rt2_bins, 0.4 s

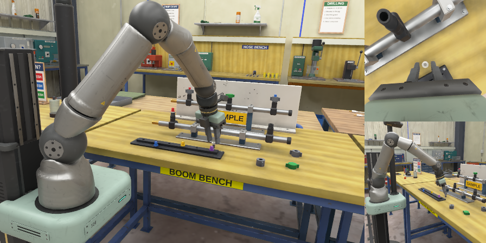R 340 462 41, 13 28 -95, 90 -43 0, 30. Base. Camera 559 -529 372, -32 91 -25, 94 34 4

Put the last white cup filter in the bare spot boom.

0 128 128 123 128 128 128 186 128 128 128
